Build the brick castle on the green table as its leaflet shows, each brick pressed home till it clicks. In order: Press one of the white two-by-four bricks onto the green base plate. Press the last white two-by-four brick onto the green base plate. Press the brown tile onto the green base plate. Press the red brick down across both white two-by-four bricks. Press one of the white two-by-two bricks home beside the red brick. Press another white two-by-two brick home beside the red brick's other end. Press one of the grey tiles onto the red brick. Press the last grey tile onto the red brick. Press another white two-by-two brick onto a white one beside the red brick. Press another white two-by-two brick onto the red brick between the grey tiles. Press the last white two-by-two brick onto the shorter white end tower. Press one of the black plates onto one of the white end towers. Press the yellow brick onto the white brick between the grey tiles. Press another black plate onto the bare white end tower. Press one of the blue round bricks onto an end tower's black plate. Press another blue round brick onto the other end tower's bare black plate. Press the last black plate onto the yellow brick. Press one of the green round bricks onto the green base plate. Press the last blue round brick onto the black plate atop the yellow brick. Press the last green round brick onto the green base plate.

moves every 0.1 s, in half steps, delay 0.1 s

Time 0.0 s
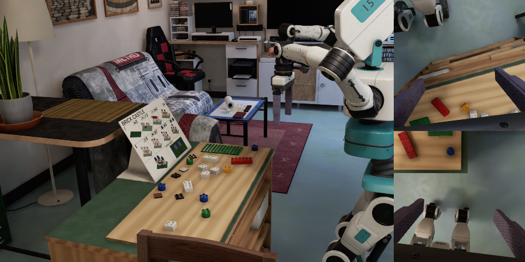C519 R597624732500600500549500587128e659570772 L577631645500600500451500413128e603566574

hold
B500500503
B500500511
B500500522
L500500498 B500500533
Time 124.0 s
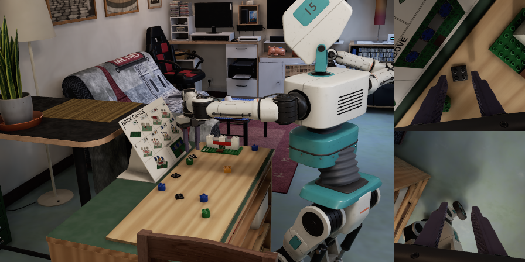C519 R655657760500600500600500501044e724613747 L486690721500600500590500544045e501618647

L502500500
hold
L500504500
L500512500
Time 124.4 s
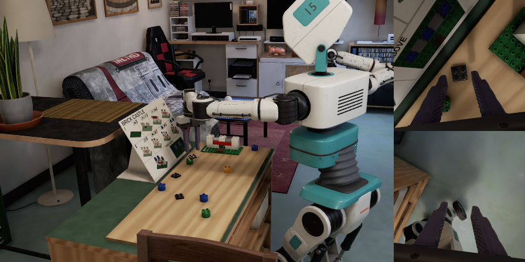C519 R655657760500600500600500501044e724613747 L486691721500600500590500544045e501618647

L500524500
L500534502
L500534500
L500522500
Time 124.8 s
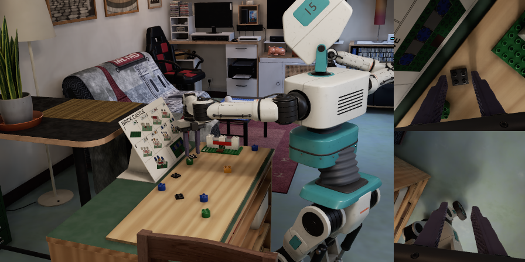C519 R655657760500600500600500501044e724613747 L486696721500600500590500544045e501620648

L500508500500498500500
hold
L500502500500500500500
hold
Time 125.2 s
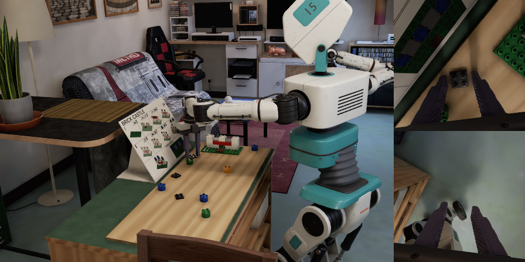C519 R655657760500600500600500501044e724613747 L486698721500600500589500545045e502621648

hold
L500498498500500500460
L500498498500500500460
L500500500500500500460
L500500502500500500460
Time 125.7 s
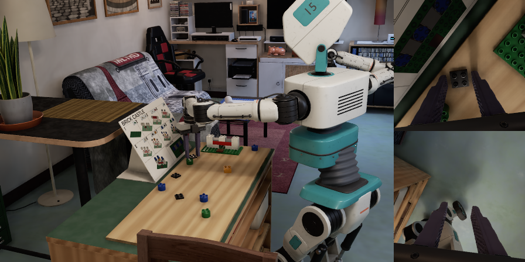C519 R655657760500600500600500501044e724613747 L486698721500600500589500545041e501621648

hold
L500500500
L500492498
L500480500
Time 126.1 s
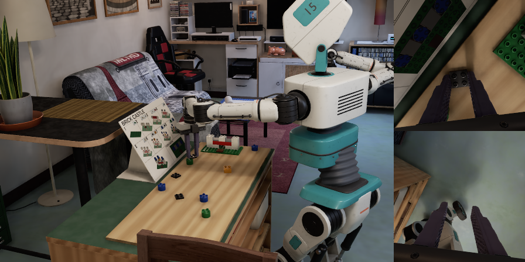C519 R655657760500600500600500501044e724613747 L486698721500600500589500545031e502621648

L500466502
L502454502
L508450510500492500500
L519448524500482500500
